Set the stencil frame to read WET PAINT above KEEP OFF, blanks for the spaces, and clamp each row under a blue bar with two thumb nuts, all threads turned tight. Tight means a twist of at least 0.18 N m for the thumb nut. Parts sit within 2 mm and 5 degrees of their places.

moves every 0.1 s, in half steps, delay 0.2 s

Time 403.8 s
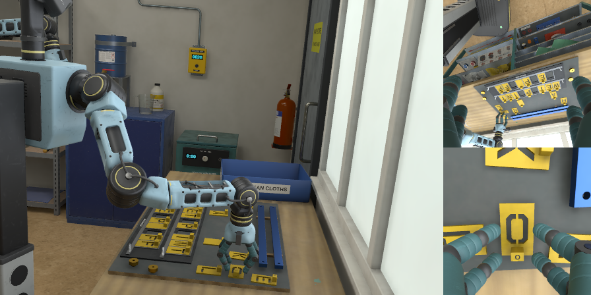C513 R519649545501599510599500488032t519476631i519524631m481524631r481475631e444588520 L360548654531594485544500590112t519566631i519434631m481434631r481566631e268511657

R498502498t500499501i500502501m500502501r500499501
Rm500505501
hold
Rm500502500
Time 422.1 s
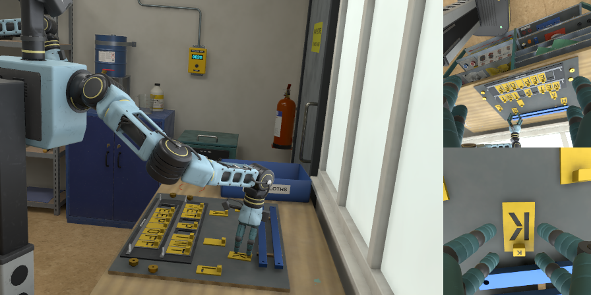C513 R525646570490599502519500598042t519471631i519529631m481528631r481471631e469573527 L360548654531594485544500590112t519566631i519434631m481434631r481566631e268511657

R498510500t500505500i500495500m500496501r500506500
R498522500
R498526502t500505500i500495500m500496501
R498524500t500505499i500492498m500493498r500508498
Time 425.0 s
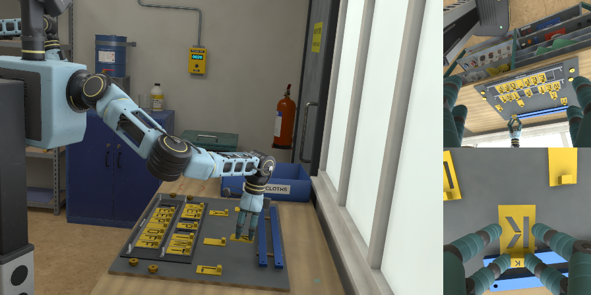C513 R525636571490599502519500598030t519477631i519523631m481514629r481487629e469570525 L360549654531594485544500590112t519566631i519434631m481434631r481566631e268511657

hold
B501500500
B507503500
B518508499
B530513499
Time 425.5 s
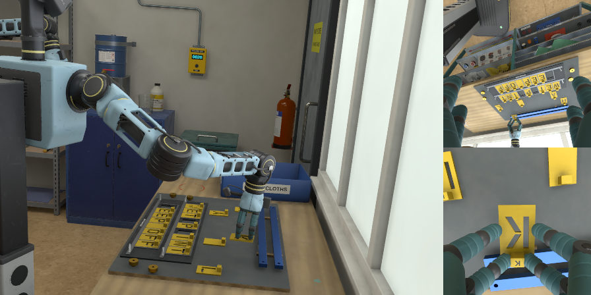C513 R525636570490599502519500598030t519477631i519523631m481514629r481487629e469570525 L360548654531594485544500590112t519566631i519434631m481434631r481566631e268511657

B540517499
B548520499
B552522499
B552522499
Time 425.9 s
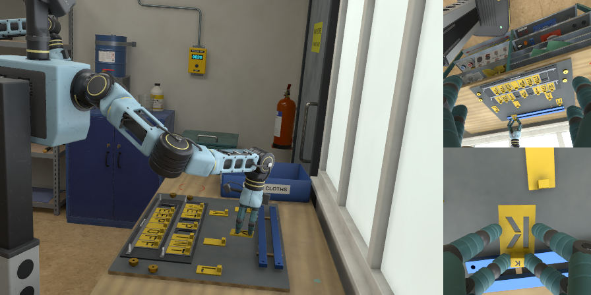C513 R525636582490599503520499598030t519477631i519523631m481514629r481487629e469570537 L361548665531594485544500590112t519566631i519434631m481434631r481566631e269511669

B548520498
B541517498
B532514499
B520509500
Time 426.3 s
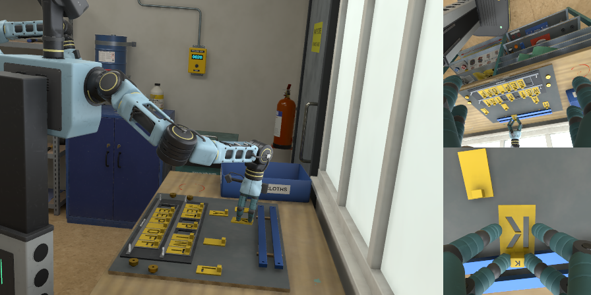C513 R527636606490599502520500598030t519477631i519523631m481514629r481487629e471570561 L363549692530594484545501590112t519566631i519434631m481434631r481566631e271511694

hold
hold
hold
hold
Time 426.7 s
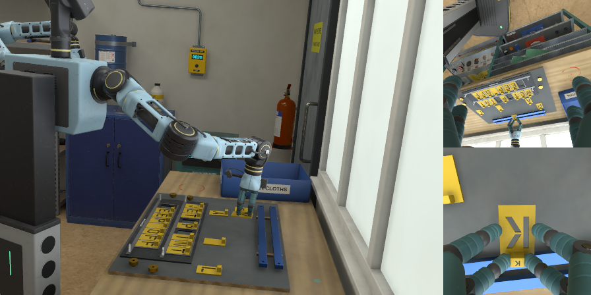C513 R527636617490599502520500598030t519477631i519523631m481514629r481487629e471570570 L363549702531594484545501589112t519566631i519434631m481434631r481566631e271511704

hold
hold
hold
hold
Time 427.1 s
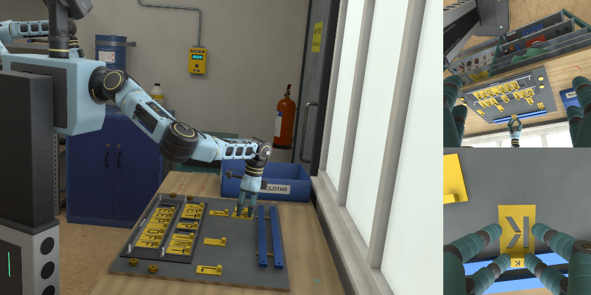C513 R527636615490599502520500598030t519477631i519523631m481514629r481487629e471570570 L363548700530594485545500589112t519566631i519434631m481434631r481566631e272511704

hold
hold
hold
hold
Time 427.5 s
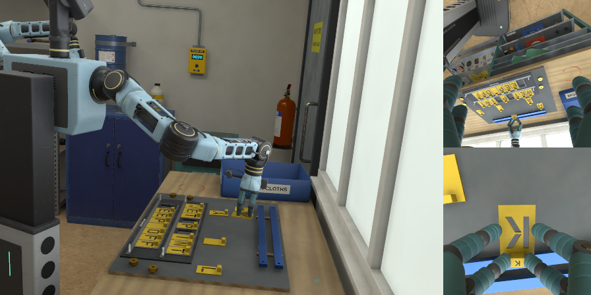C513 R527636615490599502520500598030t519477631i519523631m481514629r481487629e471570570 L363548701530594484545500589112t519566631i519434631m481434631r481566631e271511704

R480498512
R456498526500498500500
R419498550500496500500
R388498571500494500500
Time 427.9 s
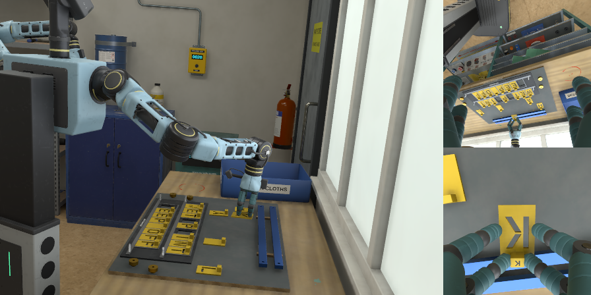C513 R527636616490599502520500598030t519477631i519523631m481514629r481487629e471570570 L364549701530594484545500589112t519566631i519434631m481434631r481566631e271511704

R368498588500494500500
R357498596500492500500
R353498597502492502500
R351498597502492502500
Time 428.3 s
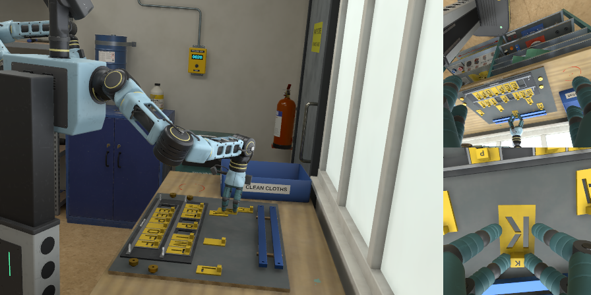C513 R512636625490600501518501598030t519477631i519523631m481514629r481487629e467573568 L363548700530594484545500589112t519566631i519434631m481434631r481566631e271511704

R349498598502492502500
R351498597502492502500
R353502597
R359510594502494502500
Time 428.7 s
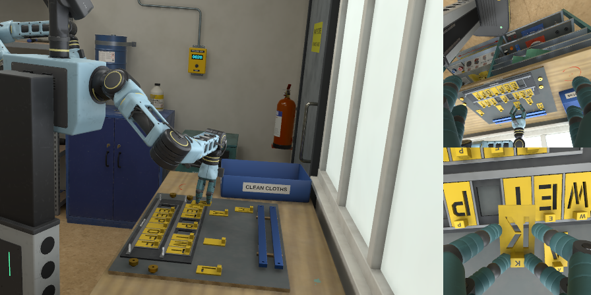C513 R488636641491600501513501599030t519477631i519523631m481514629r481487629e466576570 L363549701530594484545500589112t519566631i519434631m481434631r481566631e272511704

R382528579502494502500
R408544559
R444540535
R471524517
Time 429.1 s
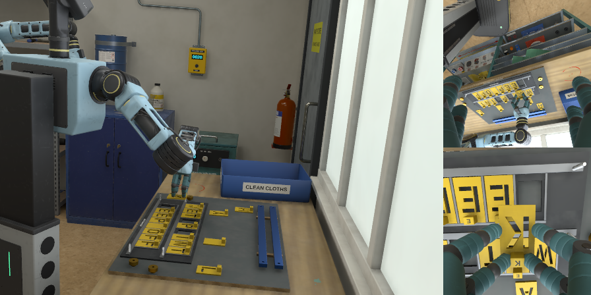C513 R466638656491600500510501600030t519477631i519523631m481514629r481487629e467583579 L363549701530594484545500589112t519566631i519434631m481434631r481566631e271511704

hold
hold
R500500500500498502500
hold
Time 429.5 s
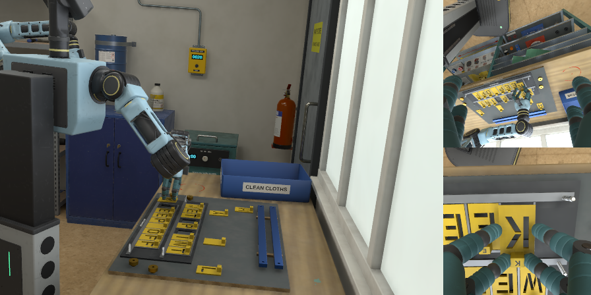C513 R459643660490600501509500600030t519477631i519523631m481514629r481487629e465587583 L363548701531594484545500589112t519566631i519434631m481434631r481566631e271511704

hold
hold
R500510498499500504500
R502520498499500506500
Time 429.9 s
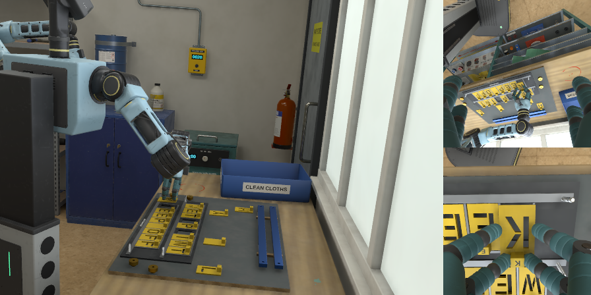C513 R459643661489599501508500600030t519477631i519523631m481514629r481487629e465587584 L363549701531594484545500589112t519566631i519434631m481434631r481566631e271511704

R502526498499500506500
R500528498
R500528498
R500526498
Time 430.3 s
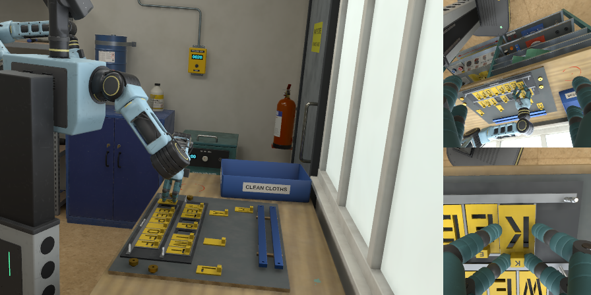C513 R459645661487599500508501600030t519477631i519523631m481514629r481487629e464588584 L363548701531594484545500589112t519566631i519434631m481434631r481566631e271511704

R500518498
hold
hold
hold
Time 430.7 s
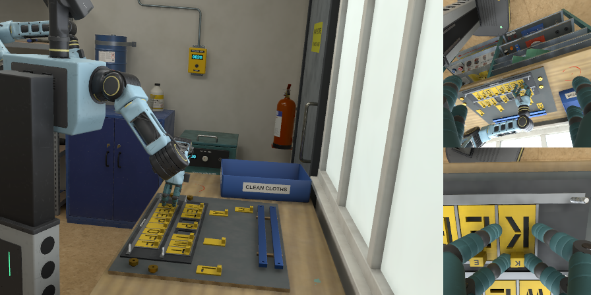C513 R459650660486599500508501600030t519477631i519523631m481514629r481487629e463588584 L363549701531594484545500589112t519566631i519434631m481434631r481566631e271511704

Rm500494498r500506498
R500498498m500499500r500499500
Rt500498500i500502500m500502500r500498500
R502492498t500495500i500505500m500504500r500496500
R520470496t500494500i500506500m500512500r500489500
R543448493500498500500t500497500m500513501r500488501
R583446488500498498500t500499500
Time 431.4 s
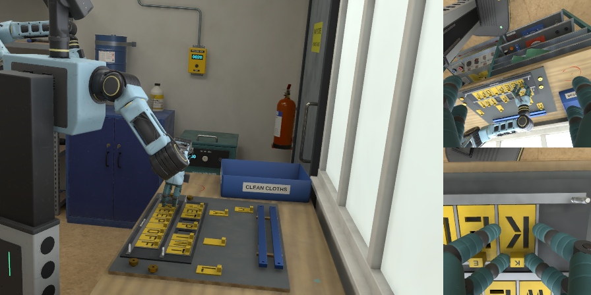C513 R459650660486599500508501600034t519475631i519525631m481516630r481484630e463588584 L363549701531594484545500589112t519566631i519434631m481434631r481566631e271511704

R617458485m500505501r500495501
R643476481501498496500r500497501
R655488479501496496500
R657496479
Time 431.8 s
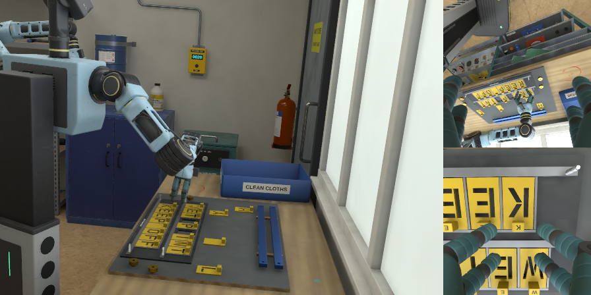C513 R470642659486599500507501600041t519471631i519529631m481528631r481473630e468584583 L363549701531594484545500589112t519566631i519434631m481434631r481566631e271511704

R653502479501496496500
R627518483
R595530486501498496500
R555530490
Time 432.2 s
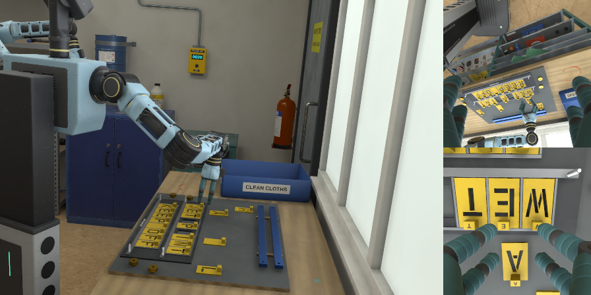C513 R495641656487599500505500600042t519471631i519529631m481529631r481471631e473579586 L363548701531594484545500589112t519566631i519434631m481434631r481566631e271511704

hold
hold
hold
R498500498500500498500
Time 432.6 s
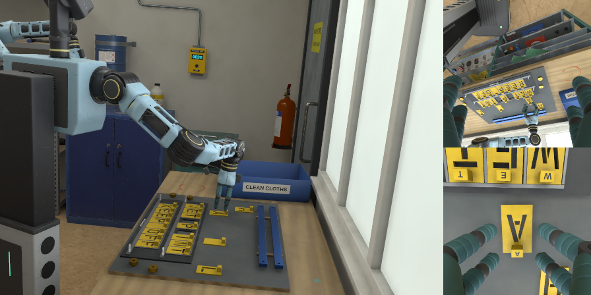C513 R508646655488599501504500600042t519471631i519529631m481529631r481471631e475579590 L363548701531594484545500589112t519566631i519434631m481434631r481566631e271511704

hold
R500506498t500505500i500495500m500495500r500505500
R500516498500500498500
R500524498i500495500r500505500
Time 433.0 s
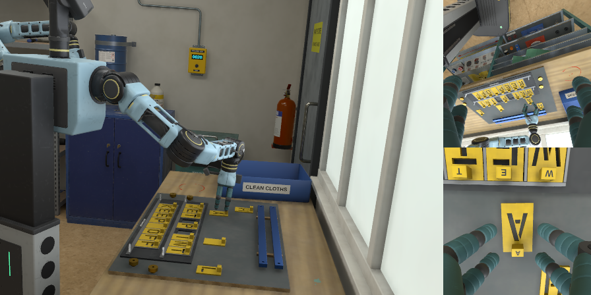C513 R508646655489599500504500600042t519471631i519529631m481529631r481471631e475579590 L363548701531594484545500589112t519566631i519434631m481434631r481566631e271511704

R498526500t500505499i500492498m500492498r500508498
R498522500t500501500i500499500m500499500r500501500
Ri500500501
Ri500502501m500502501
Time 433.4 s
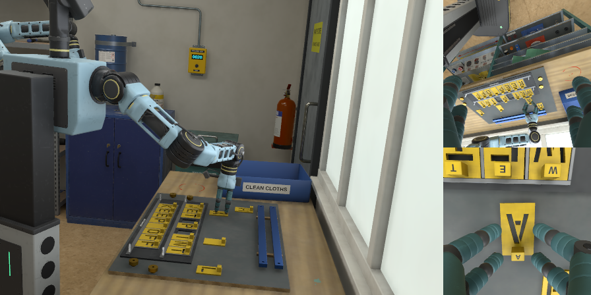C513 R508649655490599500504500600030t519477631i519523631m481523631r481477631e474580591 L363548701530594484545500589112t519566631i519434631m481434631r481566631e271511704

hold
hold
Rm500492500r500508500
Rm500487496r500513496
Rm500487496r500513496
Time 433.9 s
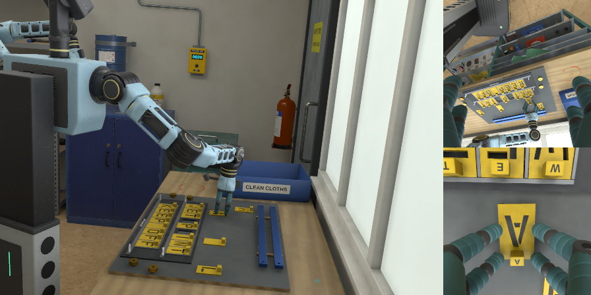C513 R508651655490600500504500600030t519477631i519523631m481523631r481477631e474581591 L363548701531594484545500589112t519566631i519434631m481434631r481566631e271511704

Rm500487495r500513495
Rm500487495r500513495
hold
hold
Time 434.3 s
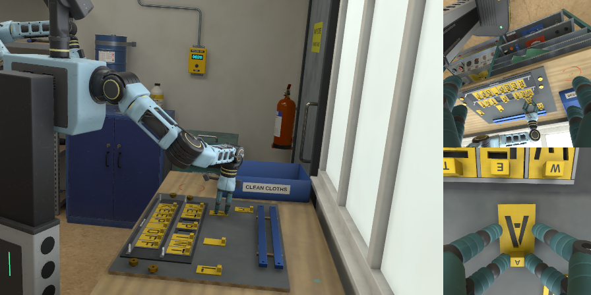C513 R508651655490600500504500600030t519477631i519523631m481514629r481486629e474581591 L363548701531594484545500589112t519566631i519434631m481434631r481566631e271511704

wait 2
R488468480
R475442458
R455430424500502500500e491454402
R437440395e468454382
R422460376e440466374
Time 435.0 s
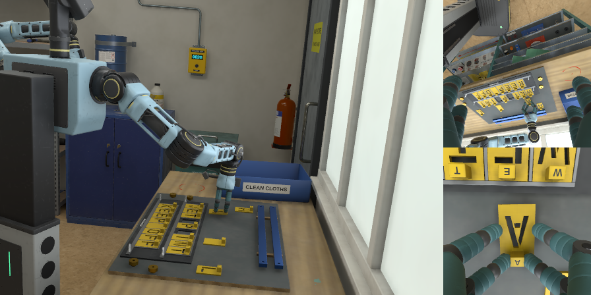C513 R507648653490600500504500600030t519477631i519523631m481514629r481486629e474579587 L363549701530594484545500589112t519566631i519434631m481434631r481566631e271511704

R418478366
R417490360498502500500
R421496360e364506398
R423500363498504500500e340526422
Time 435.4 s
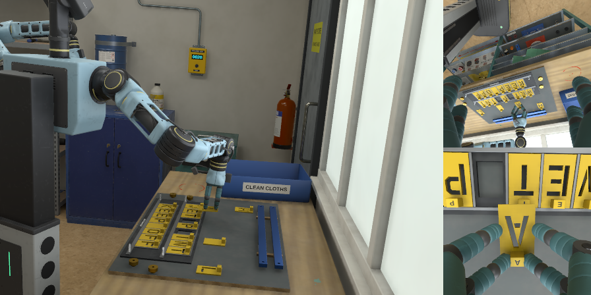C513 R497640635490600501505499600030t519477631i519523631m481514629r481486629e466573568 L363548700530594484545500589112t519566631i519434631m481434631r481566631e271511704

R430510374e334538450
R446530403e359546483
R464548438e403542505
R479542470
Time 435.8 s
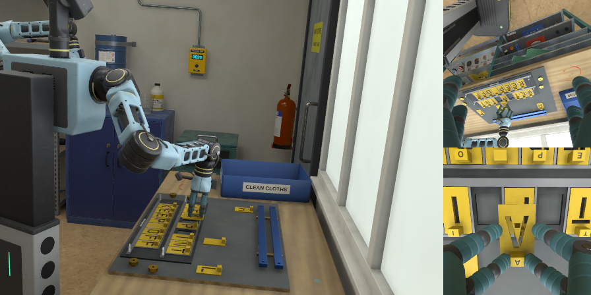C513 R485640614490600502507499600030t519477631i519523631m481514629r481486629e443576553 L363548701530594484545501589112t519566631i519434631m481434631r481566631e272511704

R491528488
hold
hold
hold
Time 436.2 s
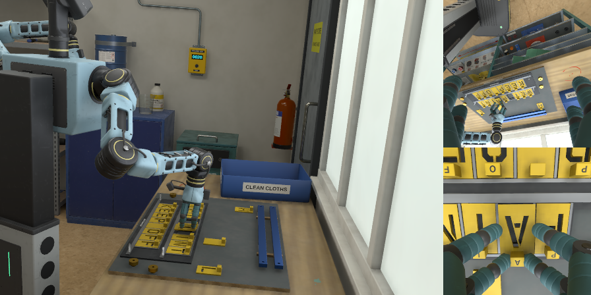C513 R480646606490600501507500600030t519477631i519523631m481514629r481486629e431581553 L363548701531594484545500589112t519566631i519434631m481434631r481566631e271511704

hold
R498502500500502502500
R500508500501502504500
R500510500
R500512498
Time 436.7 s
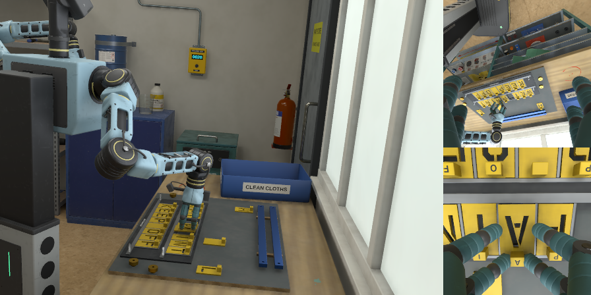C513 R480647606490599501507500600030t519477631i519523631m481514629r481486629e431581554 L363548701531594484545500589112t519566631i519434631m481434631r481566631e271511704

R500512498
R500512498
hold
hold
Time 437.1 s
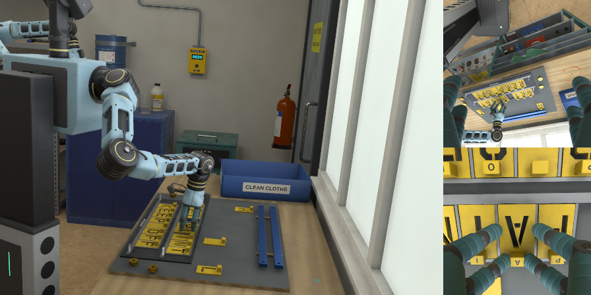C513 R480649606488599501508500600030t519477631i519523631m481514629r481486629e431582554 L363548701531594484545500589112t519566631i519434631m481434631r481566631e271511704

hold
hold
Rm500494498r500506498
R500498498m500499500r500499500
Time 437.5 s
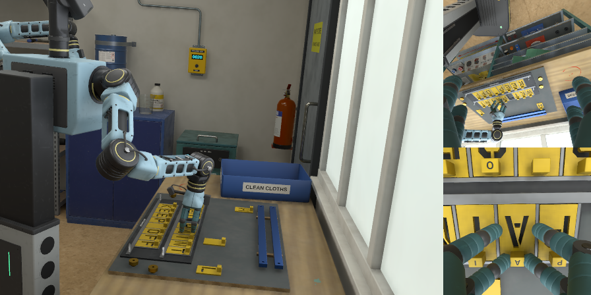C513 R480650606488599501508500600030t519477631i519523631m481514629r481486629e431582554 L363548701531594484545500589112t519566631i519434631m481434631r481566631e271511704

R498496498t500498500i500502500m500502500r500498500
R502492498t500495500i500505500m500504500r500496500
R512474491t500494500i500506500m500512501r500489501
R529458483t500496500m500512501r500488501
R556456467
R580468454500502498500m500505501r500495501
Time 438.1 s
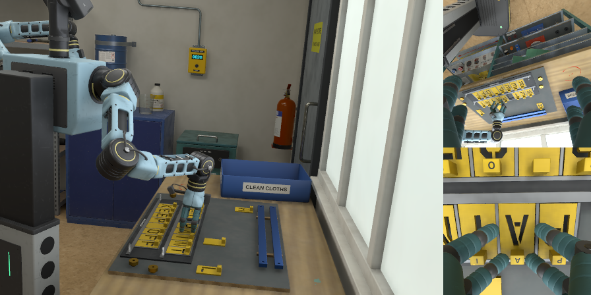C513 R481649605488599501508500600038t519473631i519527632m481519630r481481630e431581554 L363548701531594484545500589112t519566631i519434631m481434631r481566631e271511704

R596484444
R600494442
R587508449499502496500m500501500r500499500
R565518461
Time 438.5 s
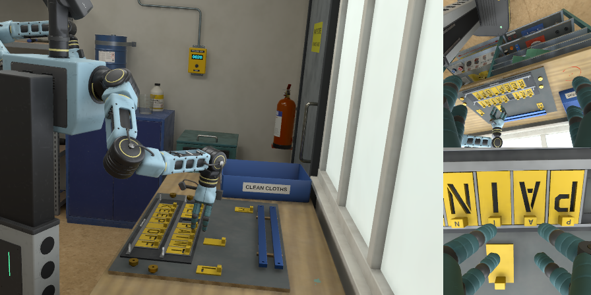C513 R492643599489599501509500600042t519471631i519530632m481528631r481472631e437580554 L363548701531594484545500589112t519566631i519434631m481434631r481566631e271511704

R538520476
R518512488
hold
hold
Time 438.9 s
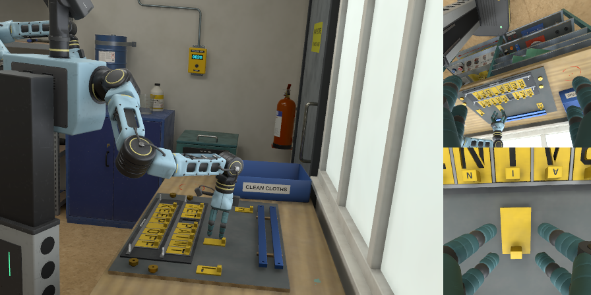C513 R504645592489599501510500600042t519471631i519530632m481529631r481471631e443579556 L363548700531594484545500589112t519566631i519434631m481434631r481566631e271511704

hold
R498512500t500505500i500494499m500495500r500505500
R500524500
R500530500t500505500m500495500r500505500
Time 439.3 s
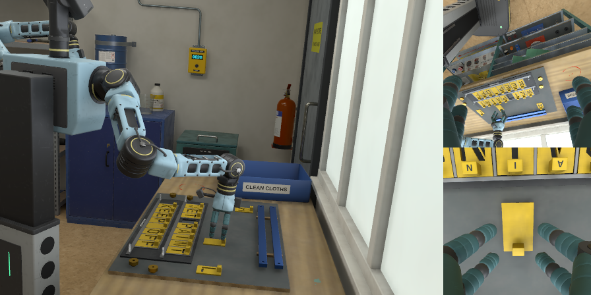C513 R505646592490600501509500600042t519471631i519529632m481529631r481471631e444579556 L363548701531594484545500589112t519566631i519434631m481434631r481566631e271511704

R500526500500498500500t500505499i500492498m500492498r500508498
R498518500t500501500i500500501m500499500r500501500
Ri500500501
R498502498500500500500r500498501
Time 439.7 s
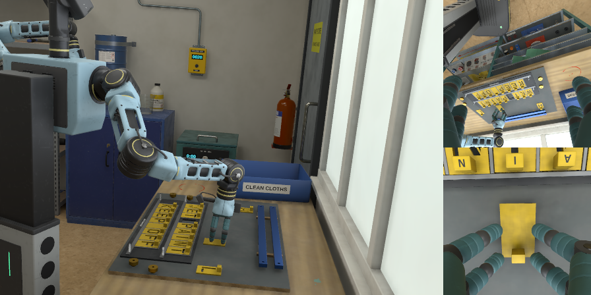C513 R505650592490599501509500600027t519478631i519522630m481521630r481478630e444580557 L363548701531594484545500589112t519566631i519434631m481434631r481566631e271511704

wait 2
Rm500492500r500507501
Rm500487496r500513496
Rm500487496r500513496
Rm500487495r500513495
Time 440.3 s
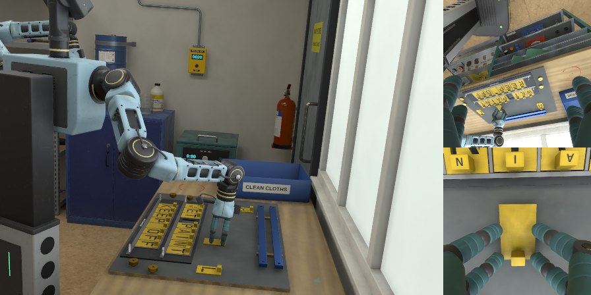C513 R505651592490599501509500600030t519477631i519523631m481522631r481478631e444580557 L363548701531594484545500589112t519566631i519434631m481434631r481566631e271511704

Rm500487495r500513495
hold
hold
hold
hold
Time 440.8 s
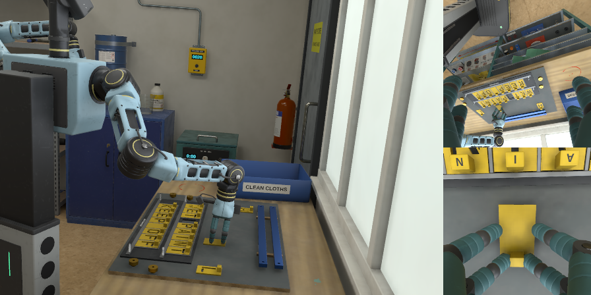C513 R505651592490599501509500600030t519477631i519523631m481513629r481486629e444580557 L363548701531594484545500589112t519566631i519434631m481434631r481566631e271511704

R489470515
R479442535
R459432566
R442442592
R429462609
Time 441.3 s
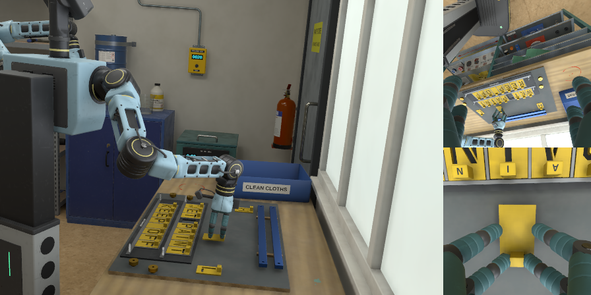C513 R504646595490599501509500600030t519477631i519523631m481513629r481486629e444580557 L363548700530594484545500589112t519566631i519434631m481434631r481566631e271511704

R425482618500498500500
R424496621
R425508616
R437528597
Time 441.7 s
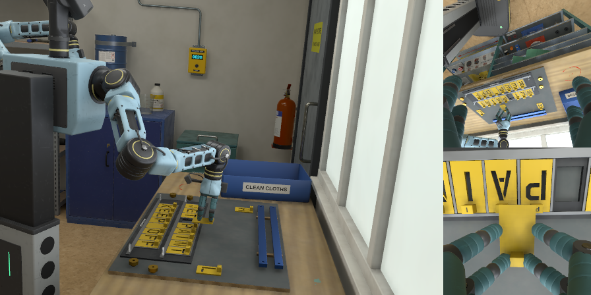C513 R493640612491600500508501600030t519477631i519523631m481513629r481486629e444581558 L363548701530594484545500589112t519566631i519434631m481434631r481566631e271511704

R452544574
R471538545
R484524522
hold
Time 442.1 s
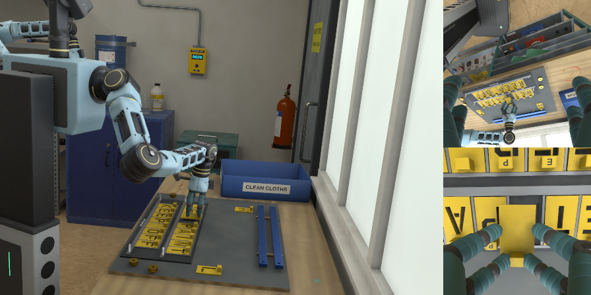C513 R483645627490600500508501600030t519477631i519523631m481513629r481486629e446586563 L363549701530594484545500589112t519566631i519434631m481434631r481566631e271511704

hold
hold
hold
R500502500501496504500
R500506500499494506500
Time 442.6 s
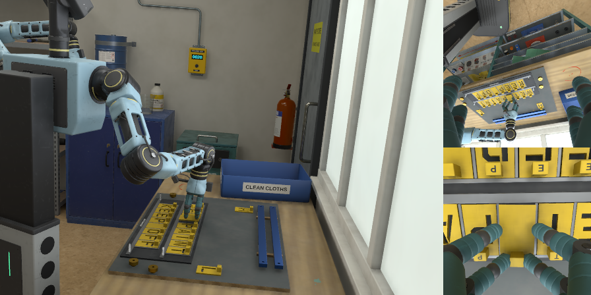C513 R482647629490600500508500600030t519477631i519523631m481513629r481486629e446587565 L363548701531594484545500589112t519566631i519434631m481434631r481566631e271511704

R500510500
R498512498
R500512498
R498510498
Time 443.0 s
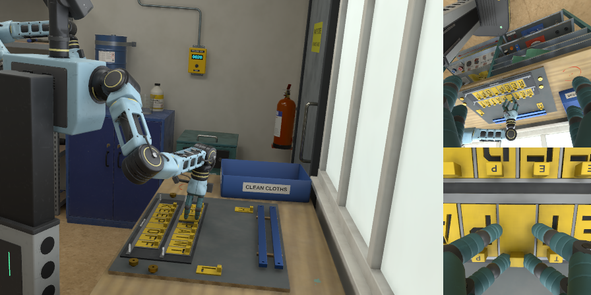C513 R482648629488599500506501600030t519477631i519523631m481513629r481486629e447587565 L363549701531594484545500589112t519566631i519434631m481434631r481566631e271511704

R498508500
hold
hold
R500500498
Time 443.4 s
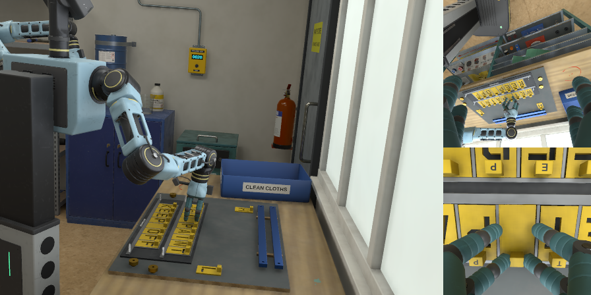C513 R482650629487599500505501600030t519477631i519523631m481513629r481486629e447587566 L363548701531594484545500589112t519566631i519434631m481434631r481566631e271511704

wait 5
R500500498
hold
hold
R500498498m500494498r500506498
Rm500500501r500499500
R500496498t500498500i500502500m500502500r500498500
R502492498t500495500i500505500m500504500r500496500
R505472495500506500500t500491500i500509500m500514500r500487500
R516450490500514498500t500494500i500506500m500514501r500487501
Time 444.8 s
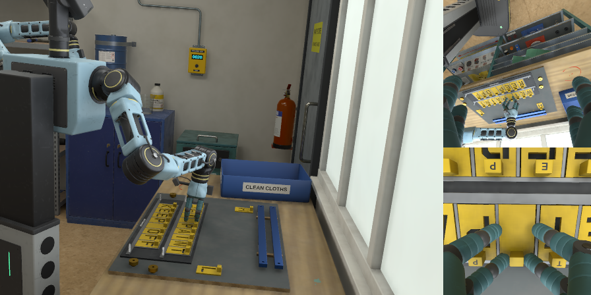C513 R482650629487599500505501600032t519476631i519524631m481515629r481484630e447587566 L363549701531594484545500589112t519566631i519434631m481434631r481566631e271511704

R545448480499536496500m500511501r500489501
R577458469499560496500m500506501
R605476457499582494500
R622488451498594492500
